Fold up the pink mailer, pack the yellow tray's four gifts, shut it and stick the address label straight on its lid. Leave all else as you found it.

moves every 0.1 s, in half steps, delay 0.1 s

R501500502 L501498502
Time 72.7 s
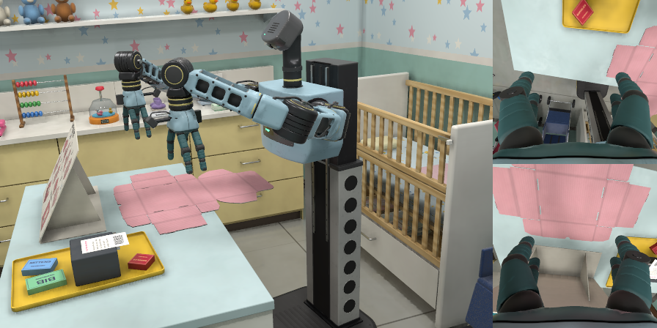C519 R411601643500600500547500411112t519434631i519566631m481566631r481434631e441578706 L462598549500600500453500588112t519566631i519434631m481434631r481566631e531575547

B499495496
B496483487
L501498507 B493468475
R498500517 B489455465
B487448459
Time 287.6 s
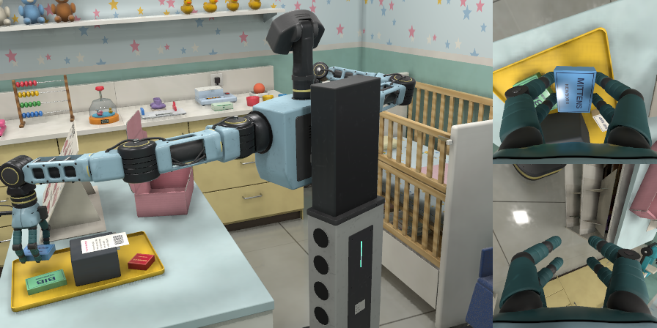C519 R546622718452586484419450471038t519473631i519527631m481527631r481473631e638589690 L360648538499600500495500600049t519532631i519468631m481467631r481532631e436592533

L586426549499464498500
L613458564499454498500
L632484575500446497500e571518432
L639494582502444499500e570522440
L642498585503442498500
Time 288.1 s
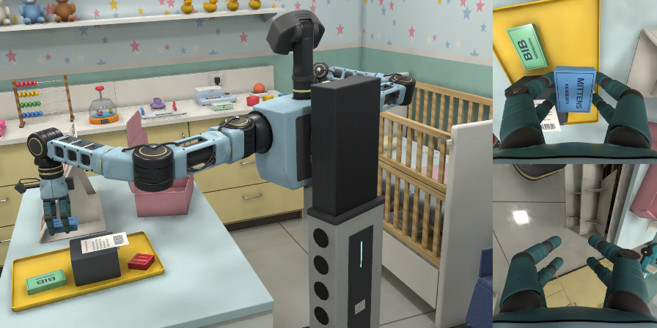C519 R546623718452586484419450471038t519473631i519527631m481527631r481473631e638589690 L378637549498600499469500595049t519532631i519468631m481467631r481532631e447592520

L642500585503442498500
L643502584504442495500
L642500582504442495500e537510479
L642500585502442496500e529510482
L639500587502442496500e515510491
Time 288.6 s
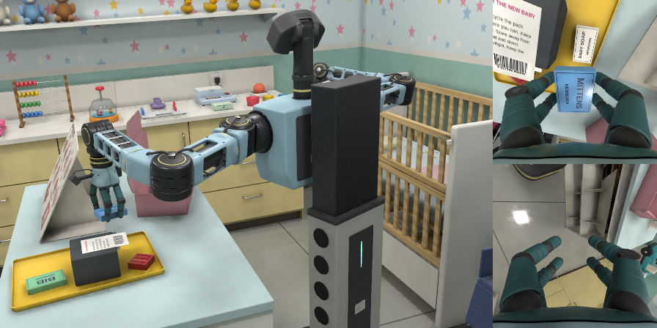C519 R546623719452586484419450471038t519473631i519527631m481527631r481473631e638589690 L408637567498600500432499573049t519532631i519468631m481467631r481532631e460596511

L626500600502442496500e486502508
L608500613502440496500
L583500630502440496500
L562500642502442496500
L545502652502442496500
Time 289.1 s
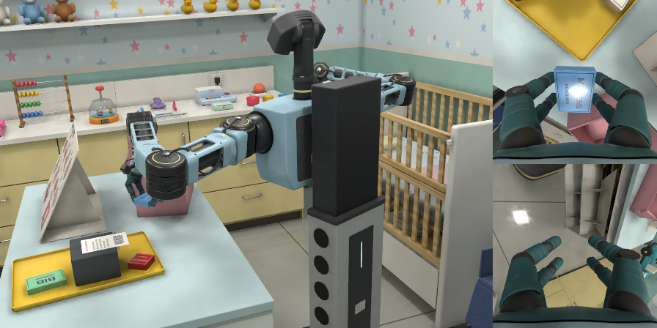C519 R547622718452586484419450471038t519473631i519527631m481527631r481473631e638589690 L428637587498600499410499543049t519532631i519468631m481467631r481532631e455595514

L533502657503444498500
L517506659503448498500
L505508656503454498500e415476642
L491510639502462499500
L484510613503470500500
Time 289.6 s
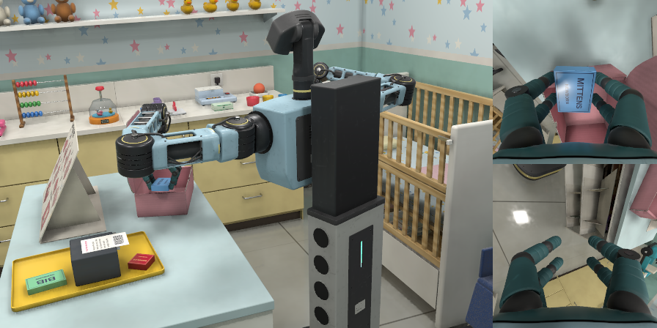C519 R546623719452586484419450471038t519473631i519527631m481527631r481473631e638589690 L432638620500600499400500507049t519532631i519468631m481467631r481532631e431589544

L486508574
hold
hold
hold
R500498497
